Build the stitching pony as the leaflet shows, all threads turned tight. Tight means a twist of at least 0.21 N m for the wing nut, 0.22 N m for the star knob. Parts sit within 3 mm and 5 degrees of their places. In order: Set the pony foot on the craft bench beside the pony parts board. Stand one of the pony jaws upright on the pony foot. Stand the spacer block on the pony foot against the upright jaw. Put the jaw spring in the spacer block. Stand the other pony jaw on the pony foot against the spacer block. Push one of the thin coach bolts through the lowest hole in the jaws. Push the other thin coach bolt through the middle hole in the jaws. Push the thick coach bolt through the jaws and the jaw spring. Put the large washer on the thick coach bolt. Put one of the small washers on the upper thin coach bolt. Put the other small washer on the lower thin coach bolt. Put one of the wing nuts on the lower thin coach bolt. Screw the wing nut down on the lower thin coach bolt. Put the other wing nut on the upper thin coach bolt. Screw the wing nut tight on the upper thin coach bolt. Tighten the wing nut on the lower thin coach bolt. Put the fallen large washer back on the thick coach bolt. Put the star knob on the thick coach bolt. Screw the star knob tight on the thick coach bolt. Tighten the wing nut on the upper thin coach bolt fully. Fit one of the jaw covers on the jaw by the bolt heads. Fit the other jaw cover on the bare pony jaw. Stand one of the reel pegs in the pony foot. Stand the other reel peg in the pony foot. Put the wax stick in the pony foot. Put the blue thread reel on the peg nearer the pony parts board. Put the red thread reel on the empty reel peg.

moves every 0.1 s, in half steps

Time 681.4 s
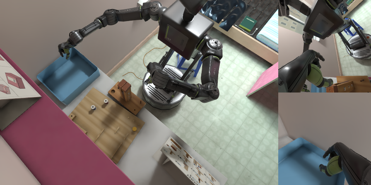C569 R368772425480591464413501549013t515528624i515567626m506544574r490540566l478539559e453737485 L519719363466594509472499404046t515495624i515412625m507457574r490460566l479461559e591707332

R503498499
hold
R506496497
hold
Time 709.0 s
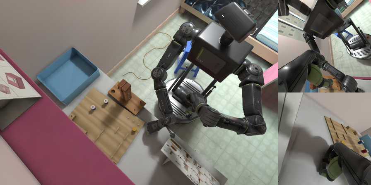C569 R527817299500600501406501465009t517529607i518564608m507543573r490541565l479540558e536756382 L568719321466593509473500404046t515495624i515412625m507457574r490460566l479461559e639707291

Rt500501500
hold
Rl501499501
Li500499500
Ri500501501 Lt500503500i500495500
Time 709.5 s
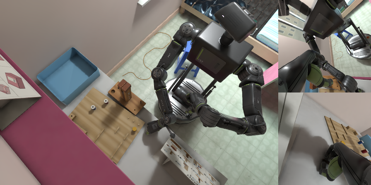C569 R527818299500600501406501465008t517531607i518564608m507544575r490541566l479539560e536756382 L568719320466593509473500404046t515495624i515411625m507457574r490460566l479461559e639707291

Lt500510500i500489500
Lt500515499i500486499
Lt500514498i500488498
Ri499500501
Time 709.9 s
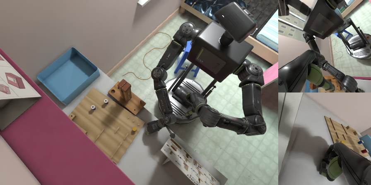C569 R527818299500600501406501465008t517531607i518564608m507544575r490541566l479539560e536756382 L568719321466593509473500404069t515510623i515395624m507457574r490460566l479461559e639707291

hold
Lt500501500
hold
hold
hold
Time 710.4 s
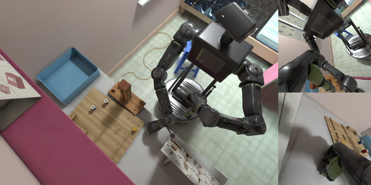C569 R527817299500600501406501465007t517531607i518563608m507544575r490541566l479539560e536756382 L568719321466593509473500404072t515512623i515394624m507457574r490460566l479461559e639707291

R500490504 Lt500484502i500510502
R500476504e489486499 Lt500484500i500512502
R499456502 Lt500486498i500512501
R498438504498500499500i500499499 Lt500492493i500511493
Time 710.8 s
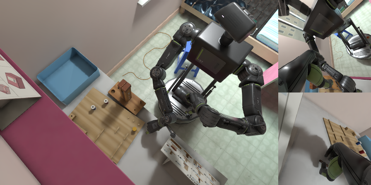C569 R527811299500600501406501465008t517531607i517564609m507544575r490541566l479539560e534753382 L568719320466593509473500404048t515495623i515408625m507457574r490460566l479461559e639708291

R492418510496494500500 Lt500489486i500511489
R481404517493488501500 Lt501490485i501512483
R474398522493490501500e448460528 Lt501489489i501510488
R469400524496492500500e452452526 L500500504500498500500t501488494i501510493
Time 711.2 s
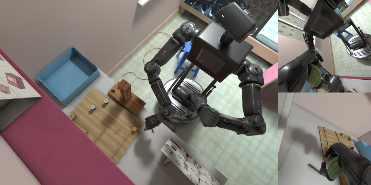C569 R523791302500600496409498459007t517531607i518563608m507544575r490541566l479539560e524747388 L568719321466593509473500404027t516482608i516423608m507457574r490460566l479461559e639707291

R464400524 L502514501503490499500t501490498i502510498
R462402527 L504530500506480501500t501490500i501512500
R464404528503504499500 L505540498508472502500t501494500i501505500
R467408530505508498500 L504546500511468501500i500505500
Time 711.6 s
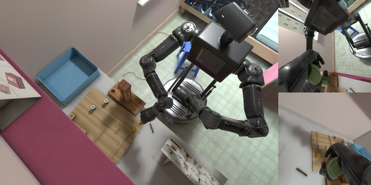C569 R515770308500600497409499460007t517531607i518563608m507544575r490541566l479539560e516737392 L568726320464593508489504401011t517471607i517434608m507457574r490460566l479461559e645712289

R478422531507510499500 L500548500511466501500t499506499
R489442528507510499500 L496548498511466501500t499504499i501506498m500500498r500499498l500500498
R495468518504508500500 L491546500511466501500t500499500i500501500m500500501r501500500l500500501e541524495
L487544499509464500500t501497500l500500501e535520499
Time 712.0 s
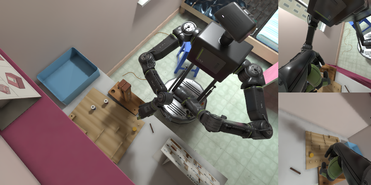C569 R512760312501600501406501465007t517531607i518563608m507544575r490541566l479539560e515731392 L566737319462592506515512402011t517473606i518438607m507457573r490460565l479461559e654719287

L482544499508464502500t501496500r500500501e528524499
L479544500508466502500t500500499i500501500m499500500e521520500
L478546499507466499500t500498499i501504498m500500497r499500498l500500498e513520501
L473542499507464499500t500499500i500499500m500499500r499500500l501500500e513518501
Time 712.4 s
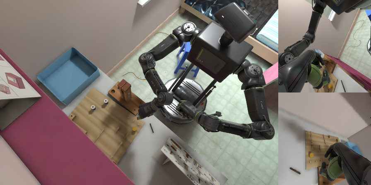C569 R512760312500600501406501465007t517531607i518563608m507544575r490541566l479539560e515731392 L561747318462592501540518410008t517470605i518439607m506457573r490460565l479461559e659723287

L470544500506464501500t500499501m500500501r500500501
L470546501504464500500r500500501l500500501
L467546502505464498500
L463546505505464498500
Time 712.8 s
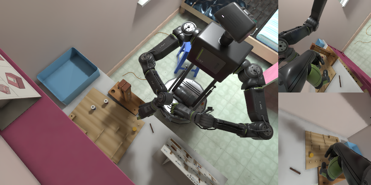C569 R512760312500600501406501465007t517531607i518563608m507544575r490541566l479539560e515731392 L554757317463593495563521426009t517470606i518436608m506457574r490460566l478461560e659726287

L461548504504464500500
L461548504504464500500
L460548506504464497500
L459550505505464496500
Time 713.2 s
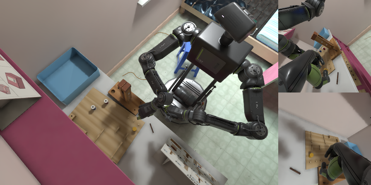C569 R512760312500600501406501465007t517531607i518563608m507544575r490541566l479539560e515731392 L546769318467594489581522446009t517470606i518436608m506457574r490460566l478461560e654728288

L457552504505464496500e455518507
L460554503505464496500e453524511
L460554503504464493500
L461554501504464493500
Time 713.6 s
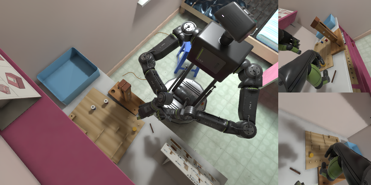C569 R512760312500600501406501465007t517531607i518563608m507544575r490541566l479539560e515730392 L537781318475596486593520470009t517470606i518436608m506457574r490460566l478461560e644734290

L462554499506464494500
L463554498507464492500
L465552497508464490500
L467550493508466490500
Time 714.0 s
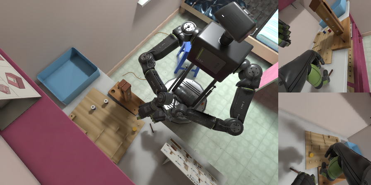C569 R512760312500600501406501465007t517531607i518563608m507544575r490541566l479539560e515731392 L529793317486598487599514497009t517470606i518436608m506457574r490460566l478461560e634743295

L471550491510466490500
L474546486512466491500
L479542479512468491500
L484536475512470491500e466508520
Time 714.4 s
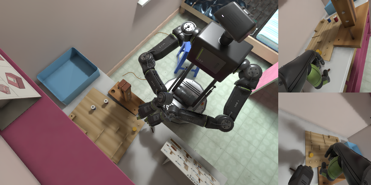C569 R512760312500600501406501465007t517531607i518563608m507544575r490541566l479539560e515731392 L524804314496600494597505522009t517470606i518436608m506457574r490460566l478461560e625749302

L489528478512476491500
L495518481510482494500
L499508490505490498500
hold
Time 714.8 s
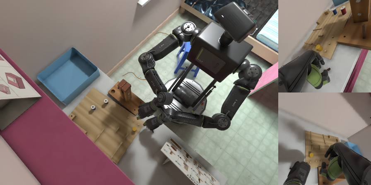C569 R512760312500600501406501465007t517531607i518563608m507544575r490541566l479539560e515731392 L523808310500600500594500534009t517470606i518436608m506457574r490460566l478461560e622750304

hold
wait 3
L500498500
R504498500 L499496502
hold
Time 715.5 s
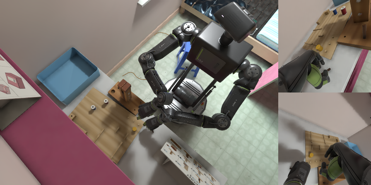C569 R512760312500600501406501465007t517531607i518563608m507544575r490541566l479539560e515731392 L522807310500600500594500533009t517470606i518436608m506457574r490460566l478461560e621750304

R502498501
L502498501
hold
L502506501
L504520500
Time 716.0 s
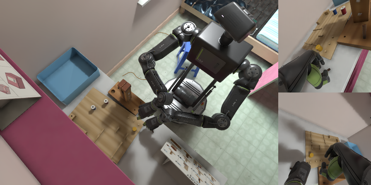C569 R512760312500600501406501465007t517531607i518563608m507544575r490541566l479539560e515731392 L522809310500600500594500533009t517470606i518436608m506457574r490460566l478461560e621750304

L504528500
L504526500
L504522502502500501500
L502518501
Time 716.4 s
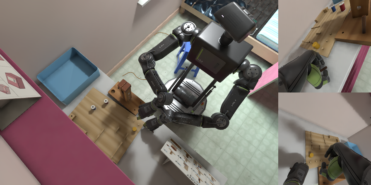C569 R512761312500600501406501465007t517531607i518563608m507544575r490541566l479539560e515731392 L523814310500600501594500533009t517470606i518436608m506457574r490460566l478461560e622753306

L503512499
hold
hold
Lt500495500i500505501
hold
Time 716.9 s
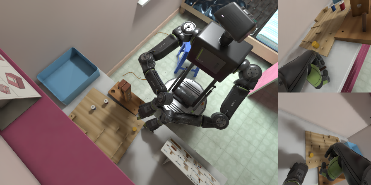C569 R512760312500600501406501465007t517531607i518563608m507544575r490541566l479539560e515731392 L523816310500600501594500533007t517469606i518437608m506457574r490460566l478461560e622754306

hold
Li501505500
Lt500499500i501505500
Lt500499500i501505500
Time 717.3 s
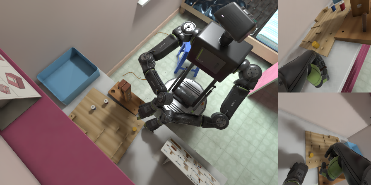C569 R512761312500600501406501465007t517531607i518563608m507544575r490541566l479539560e515731392 L523815310500600501594500533000t517465607i519443608m506457574r490460566l478461560e622754306

Lt500498500i500505500
Lt500499500i499500500
Lt500499499i500501499m500500499l501500499
Lt501498498i501503498m500500497r500500497l501500497
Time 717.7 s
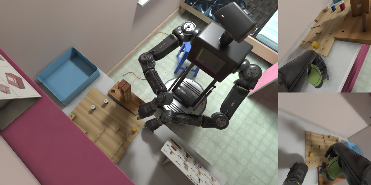C569 R512760312500600501406501465007t517531607i518563608m507544575r490541566l479539560e515731392 L523815310500600501594500533000t517464607i519445608m506457574r490460566l478461560e622754306

hold
Lt501497498i501504499m500500497r500500497
Lm500500497r500500497l501500497
Lt500497499i500503499m500500497
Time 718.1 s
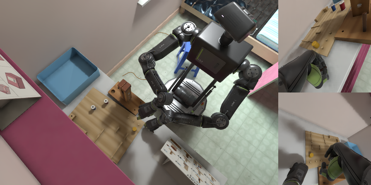C569 R512760312500600501406501465007t517531607i518563608m507544575r490541566l479539560e515731392 L523816310500600501594500533000t518464606i520446607m506457570r490460562l479461557e622754306

Lm500500497r500500497
L501498503m500500497r500499497l500499498
L502492501
L502486501m500500497l500499498
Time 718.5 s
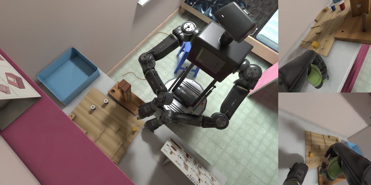C569 R512760312500600501406501465007t517531607i518563608m507544575r490541566l479539560e515731392 L523815310500600501594500533000t518464606i519446608m506457567r490460559l479460554e622754306

L500480500
L502476501t500496498i501504498m500499498r500499499l500499499
L502470501
L501468503
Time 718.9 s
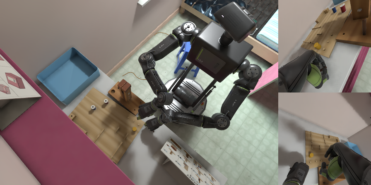C569 R512760312500600501406501465007t517531607i518563608m507544575r490541566l479539560e515731392 L523811310500600501594500533000t518464606i519446608m506456564r490459558l478459552e622752305

L501478503
hold
hold
hold
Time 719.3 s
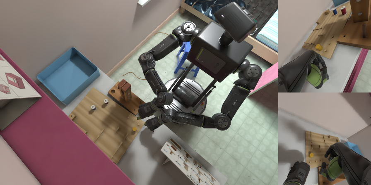C569 R512760312500600501406501465007t517531607i518563608m507544575r490541566l479539560e515731392 L523808310500600501594500533000t517464606i519446608m506456564r490459558l478459552e622751304

L500492504506496506500
L500486509514490512500
L500484512518486517500
L501484514522484519500e523514495
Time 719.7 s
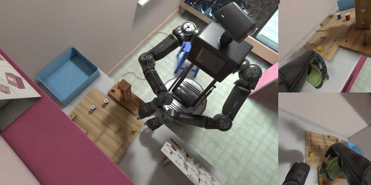C569 R512760312500600501406501465007t517531607i518563608m507544575r490541566l479539560e515731392 L522806312490599511591505541000t517464606i519446608m506456564r490459558l478459552e625753303

L498482517523484520500
L496482516525484521500
L492482518525484521500t500497499r500499499
L492484518525484521500
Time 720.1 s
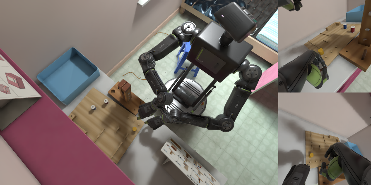C569 R512760312500600501406501465007t517531607i518563608m507544575r490541566l479539560e515731392 L520802316473593527584509553000t517464606i519446608m506456564r490458557l478459552e630757303

L491484520523484520500
L488484521523484520500
L484482521525486521500
L483482523525486521500
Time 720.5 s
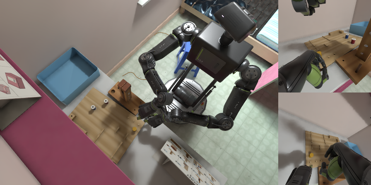C569 R512760312500600501406501465007t517531607i518563608m507544575r490541566l479539560e515731392 L516799321457581539576510564000t517464606i519446608m506456564r490458557l478459552e633764307

L481482522525486521500
L480484523525486521500e500528525
L479484522525486521500
L478482524527486522500
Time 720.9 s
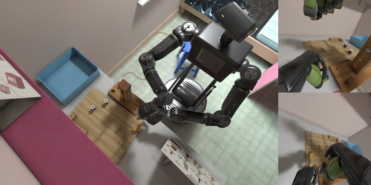C569 R512760312500600501406501465007t517531607i518563608m507544575r490541566l479539560e515731392 L511795326441565548568507573000t517464606i519446608m506456564r490458557l478459552e633771312

L475484525527486522500
L473484524525488521500
L473484524525488521500
L473484524524488522500
